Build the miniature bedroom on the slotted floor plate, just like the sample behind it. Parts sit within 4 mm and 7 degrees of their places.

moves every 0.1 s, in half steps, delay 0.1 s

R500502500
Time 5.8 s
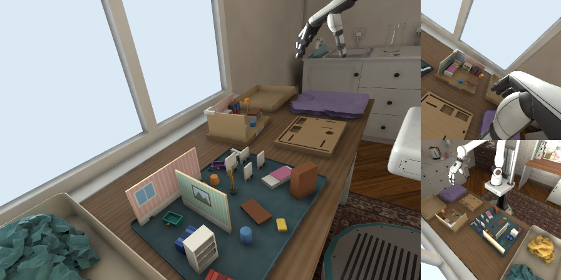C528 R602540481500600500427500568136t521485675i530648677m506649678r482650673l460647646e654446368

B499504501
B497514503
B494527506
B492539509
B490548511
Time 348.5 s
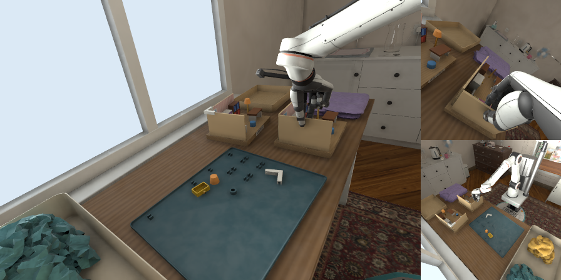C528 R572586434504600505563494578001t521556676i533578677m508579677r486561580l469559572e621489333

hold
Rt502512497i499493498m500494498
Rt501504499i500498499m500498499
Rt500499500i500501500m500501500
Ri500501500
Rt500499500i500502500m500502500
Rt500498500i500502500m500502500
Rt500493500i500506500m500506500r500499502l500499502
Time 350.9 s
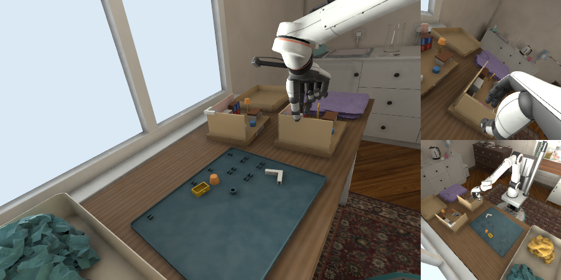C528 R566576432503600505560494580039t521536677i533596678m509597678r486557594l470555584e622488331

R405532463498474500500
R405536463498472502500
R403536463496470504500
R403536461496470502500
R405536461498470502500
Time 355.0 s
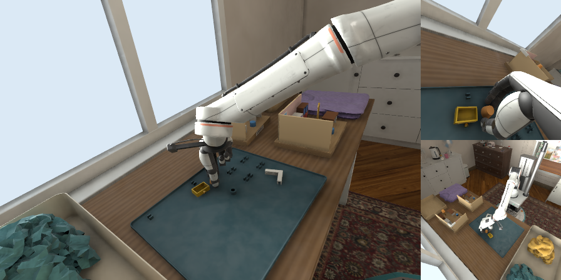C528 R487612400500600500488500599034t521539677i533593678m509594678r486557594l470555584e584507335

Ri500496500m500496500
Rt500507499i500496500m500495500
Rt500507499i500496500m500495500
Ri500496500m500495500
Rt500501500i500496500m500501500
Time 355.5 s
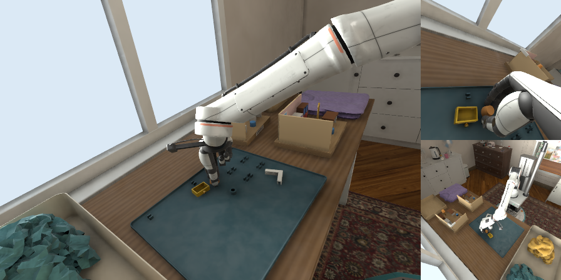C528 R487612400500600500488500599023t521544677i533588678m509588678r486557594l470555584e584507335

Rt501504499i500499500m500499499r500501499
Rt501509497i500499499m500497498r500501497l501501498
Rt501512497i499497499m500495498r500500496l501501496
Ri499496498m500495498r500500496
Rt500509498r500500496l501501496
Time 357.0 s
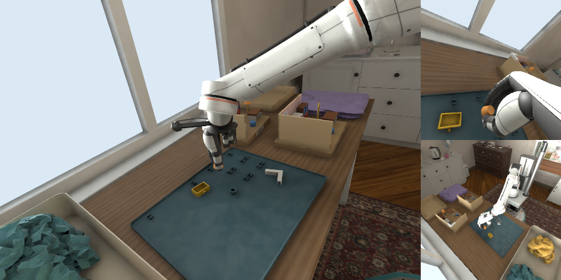C528 R493598405500600500489500599021t521545676i534587678m509587678r486560581l469559573e592501335

R555412536500504500500i499496499m500495498
R559422540500504498500t501510498r500501499
R567430546500506498500
R572446550500506500500
R582464557500504500500t500508498
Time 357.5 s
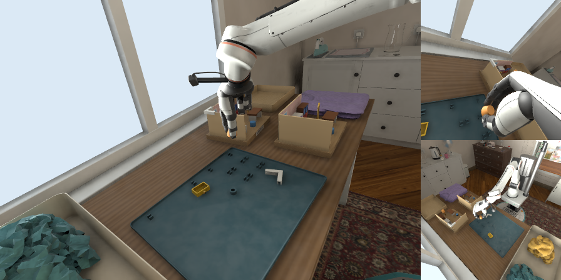C528 R509575416499600500493500600020t521546676i533587678m509587678r486561580l469559572e605494334

R588482559500504498500
R588494559500506498500t500509498
R588500561502506500500
R588502561502506500500
R590500561500506498500
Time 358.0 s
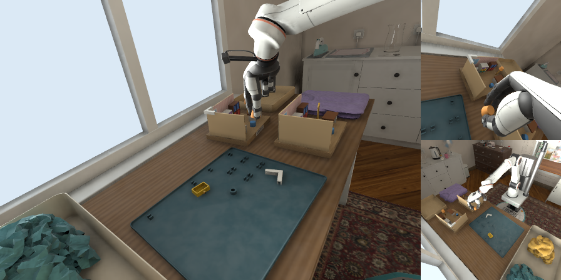C528 R532570432499600500498500600020t521545677i533586678m509587678r486561580l469559572e616490334

R592500561500506498500
R588500559502506500500
R590502561502508500500
R588502561502506498500
R586500559502506498500
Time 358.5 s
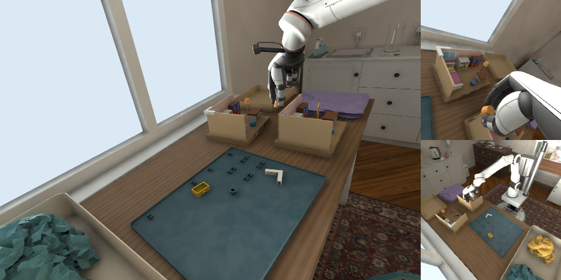C528 R556570450499600499504501600020t521546677i533586678m509587678r486561580l469559572e623489336

R590500561502506498500
R590502561502506500500
R586508559502506500500
R586514559
R586528559502504498500
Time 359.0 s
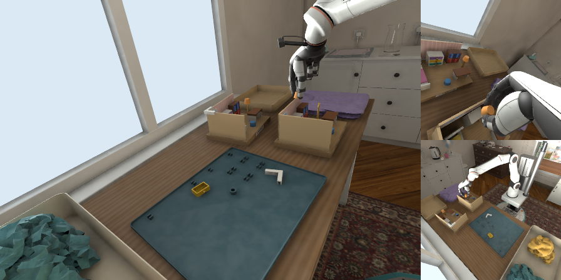C528 R580570467499600499509501600020t521546677i533586678m509587678r486561580l469559572e626490342

R580538555502506498500
R576544551502506500500
R571546546502504500500
R561540540
R545532531502502498500
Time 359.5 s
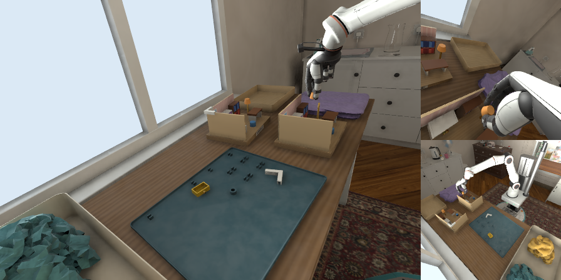C528 R601580482499600499512501599020t521546677i533586678m509587678r486561580l469559572e629494352

R527518517
R512510504
hold
R498500498t501506499i500497499m500496499
hold
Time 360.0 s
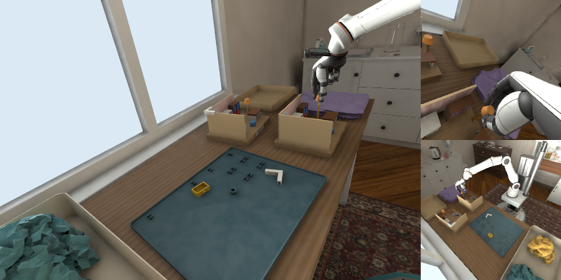C528 R608585487500600499513501599020t521546677i533586678m509587678r486561580l469559572e630496356

R498502496502500500500t501506498
R496504492504500500500i499498499
R494506490504500498500
R492506492504500498500
R494506494
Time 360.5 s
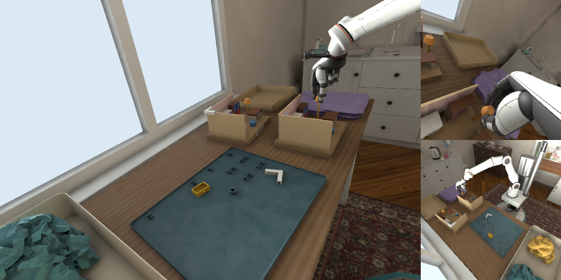C528 R608585486501600502513498599021t522545676i533586678m509587678r486561580l469559572e630495355

R500508498
R504508500
R506508502
R504506500
R500506498
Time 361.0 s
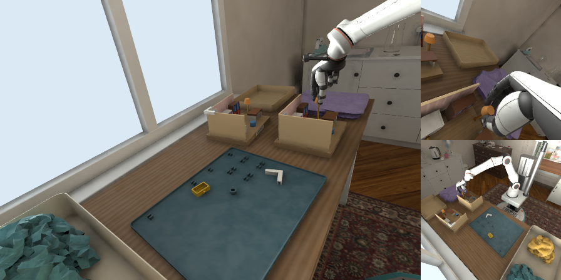C528 R608587486501600502513497599021t522545676i533587678m509587678r486561580l469559572e630495355

R498506496
hold
hold
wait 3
R500500496
R498500496
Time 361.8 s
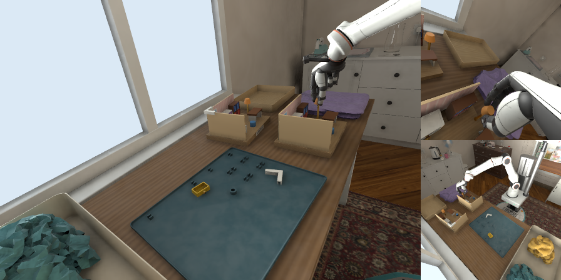C528 R607588486501600502513497599021t522545676i533587678m509587678r486561580l469559572e630495355

hold
hold
hold
R502506498
R502512498
R500514498
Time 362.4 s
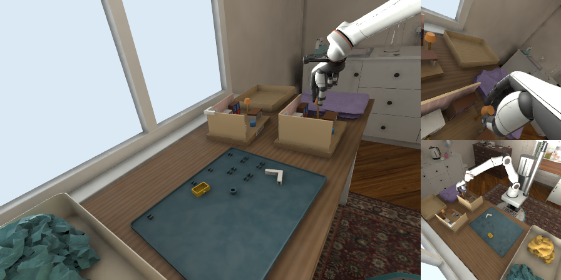C528 R607589486501600502513497599021t522545676i533587678m509587678r486561580l469559572e630495355

R500510498
R500506498t499506499m499496498
hold
hold
hold
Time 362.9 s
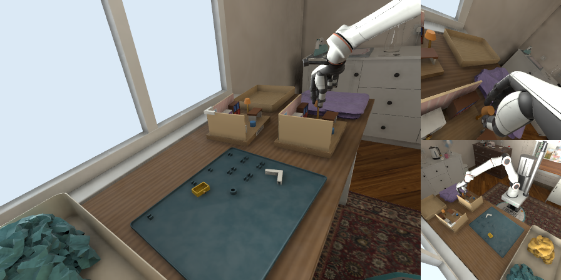C528 R607591486501600502513497599021t521545677i533586677m508587678r486561580l469559572e630496356

Rt500503499i500499500m500498499
Rt501500500i501500500m501500500
Rt500499500i500501500m500501500
Rt500498500i500502500m500502500
Rt500498500i499503500m500502500
Rt500497500i500503500m500503500
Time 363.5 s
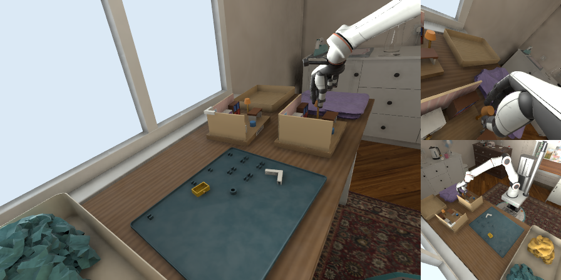C528 R607591486501600502513497599024t521543677i534588678m509589678r486561580l469559572e630496356

Rt500496500i500504500m500504500r500499502l500498504
Ri500504500m500504500r500497509
Rr500499507l501496505
Rr500499503l501498506
Rr500500503l501499505
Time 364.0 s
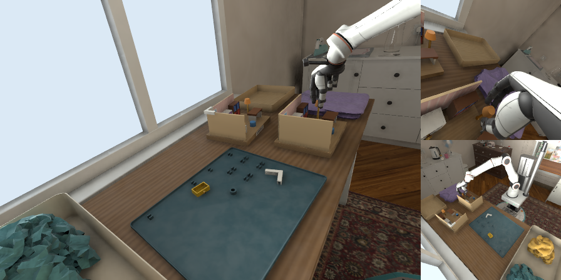C528 R607591486501600502513497599034t521539677i533593678m509594678r486558587l469556577e630496356

Rl500501504
R500490496r500500503l501500503
R500468496r500500503l501500503
R490450486502504500500
R473442463500510500500r500499502
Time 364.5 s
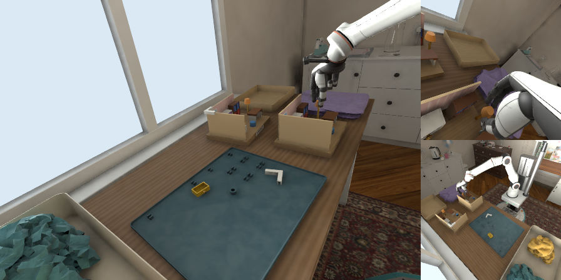C528 R607588486501600503513497599034t521538677i533594678m509594678r486558591l470555584e630495355

R458440443498514500500
R450442434498516498500r500499501
R444448428498520498500
R440456424498522500500
R441466420498524500500
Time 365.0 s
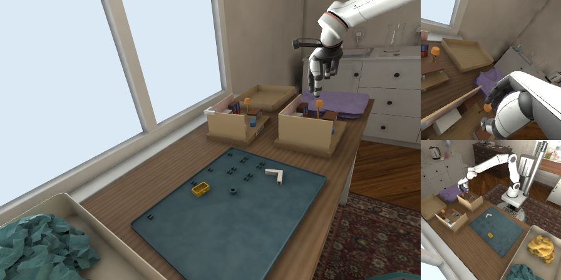C528 R596572472501600503527497596034t521538677i533594678m509594678r486557593l470555585e628490342

R437476418496524500500
R435488416496526500500
R435498414496526500500
R435502414496526500500
R435504414496528500500
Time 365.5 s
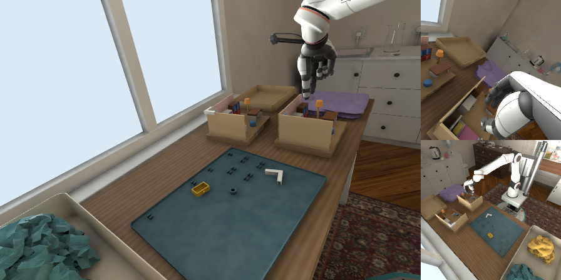C528 R579565450501600503549497587034t521538677i533594678m509594678r486557594l470555585e626488333

R435506416496528500500
R435510416496528500500
R439522418494526500500
R440540422494526502500
R446558432496526502500
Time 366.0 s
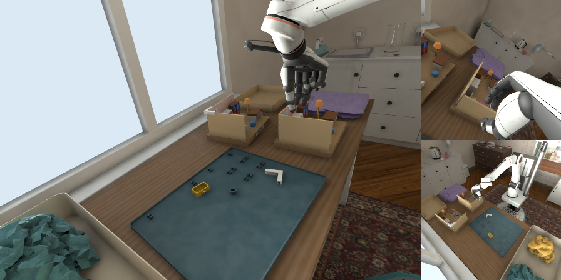C528 R562567426501600502571498571034t521538677i533594678m509594678r486557594l470555585e619489332

R452576436496526500500
R458584443496524500500
R462586449498522502500
R464586451498520502500
R468582453498518500500
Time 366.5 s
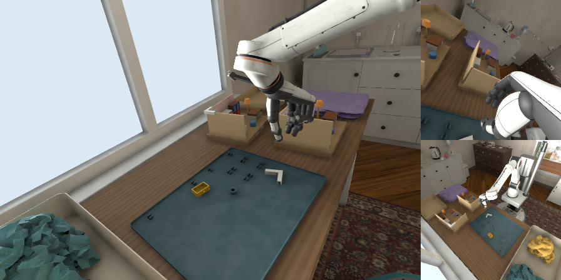C528 R549586410500600501585499553034t521538677i533594678m509594678r486557594l470555585e607494335

R473566461498514500500
R479550471498510502500
R489532482
R496514492
hold
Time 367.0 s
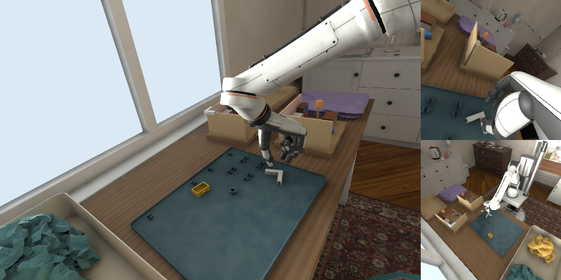C528 R541602400501600500591499542034t521538677i533594678m509594678r486557594l470555585e597499337

hold
hold
hold
hold
R504502502
hold
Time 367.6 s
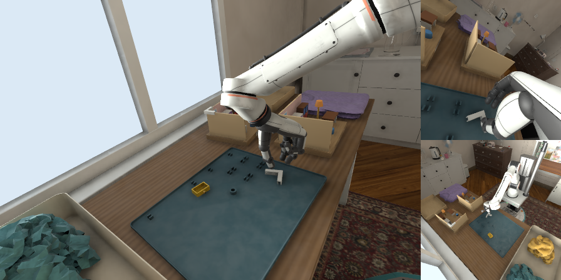C528 R541602400500600500590500543034t521538677i533594678m509594678r486557594l470555585e597499337

hold
hold
R502516500t500504500i500496500m500496500
R502532500t500505499i500499500m500498500l500500499
R502540500t500503500l500501500
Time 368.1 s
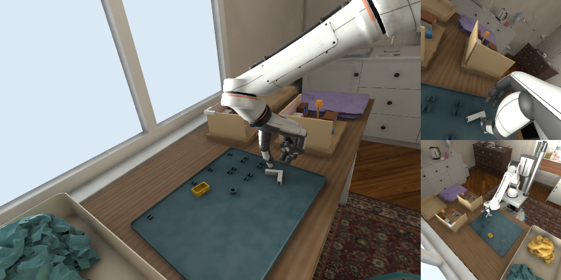C528 R541604401500600500591500543033t521539677i533593678m509593678r486557594l470555585e597499337

R502538500t500502500i500501500m500499500l501500500
R502532500t500504499i500498500m500497499r500500498l500500499
R502522500t500500499i500501500m501500500r500500501l500499500
R502510500t500503499i500499500m500499500r499500500l500500499
R502504500t500498501m500500501r500500501l500500501
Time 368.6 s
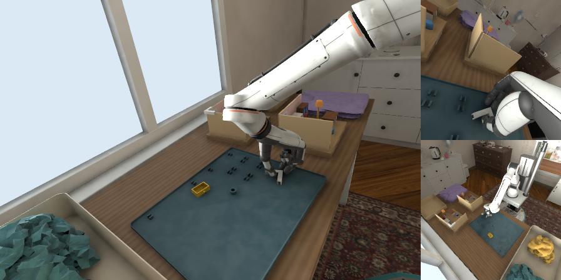C528 R541613401500600500591500543025t521545676i533592678m509590677r486557593l470555584e594501339

Rt500500501m500499500l501500500
Rt500504499i500498500m500497499r500501497l501501498
Rt501508498i500495499m500495498r500500496l501501496
Rt501510497i500495499m500495498r500500496
Ri499495499m500496499r500500496l501501496
Rt500504499i499496499r500500496
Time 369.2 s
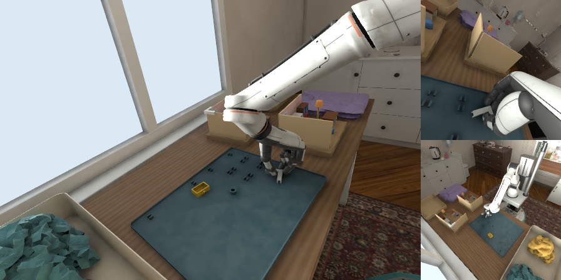C528 R542613401500600500591500542014t522552674i533588677m509586676r486557590l470556581e594501339

Rr500501496l501501497
Rt500504499m500497499r500501496l500501497
Rr500501496l500501497
hold
Rt500501500i500499500m500499500r500500501l500499501
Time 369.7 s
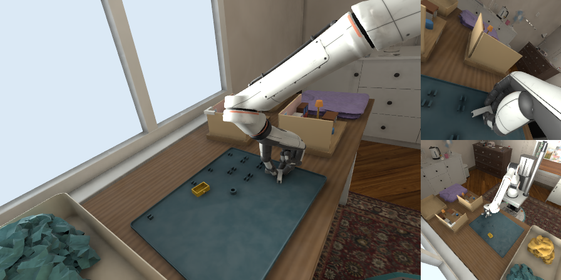C528 R541613401500600500590500543012t522553674i533587677m509584676r486558584l470558576e594501339

Rt500499500i500501500m500501500r500500503
Rt500499500i500502500m500502500l501500502
Rr500500501l501500501
Ri500501500
R502498500
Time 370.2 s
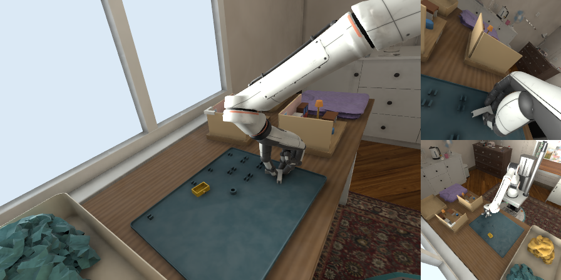C528 R541613401500600500590500543015t522551675i533588677m509586676r486558586l470558577e594501339

R502480500
R502460500
R502454498
R502460498t500499500
R500476500
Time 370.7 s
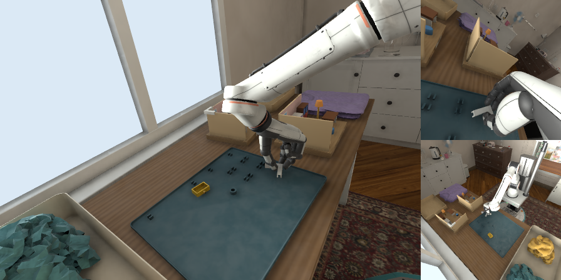C528 R541606401500600500590500543015t522551674i533588677m509586676r487558586l470557577e596499338

hold
R502502500t500497501m500502501r500499503l500499502
Rt500495502i500500501m500503501r500498504l500498504
Rt500494502i501501501r499500506l500499505
Rr499500503l501499503
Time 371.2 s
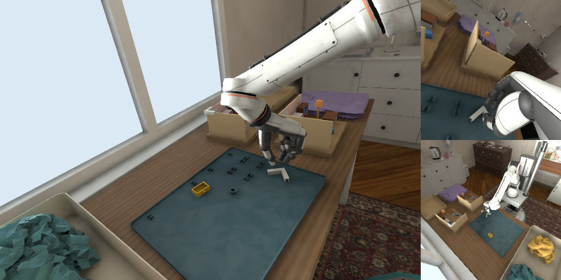C528 R541602401500600500590500543019t522548675i533589677m509588677r487557588l470556579e597499337

Rt500497500i500502500m500502500r500500503l500500503
R504502502500496500500t500496500i500503500m500503500r500500502
R508502502500488500500
R510502504500480500500
R512500504500472500500
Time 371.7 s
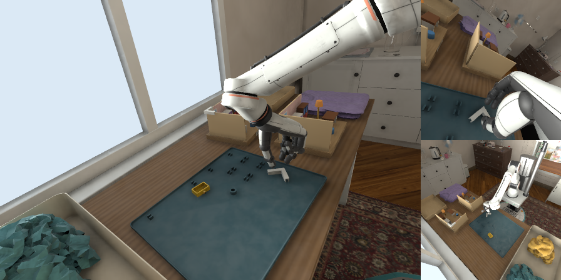C528 R542603401500600500589500546029t522541676i534592678m509592677r486557593l469556584e598498337

R512500504500470500500
R512500506502470502500
R510500506502476502500
R508500504500484500500
R506500502500490500500
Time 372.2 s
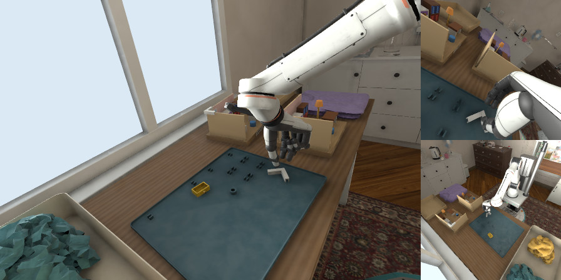C528 R544603403500600500574500568030t522541676i534592678m509592677r486557593l469556584e605494333

hold
hold
hold
R498516498t500501500i500501500m500501500
R494528496500502500500t500505499i500499500m500499500
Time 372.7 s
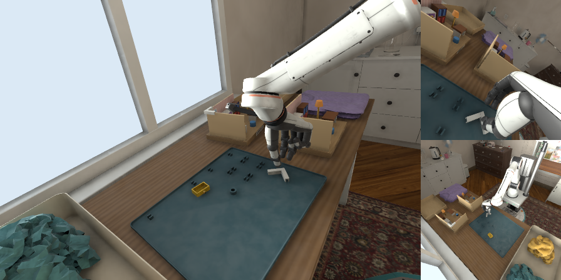C528 R545602403500600500571500571030t522541676i534592678m509592677r486557593l469556584e606493332

R494536496t500502500
R498534498t500502500i500499500m500499500
R502530500t500506499i500497499m500498499r500501497l501500498
R504524500t499500500i500499500m500499500r500500501l501500501
Rt500501500r500500501l500500501
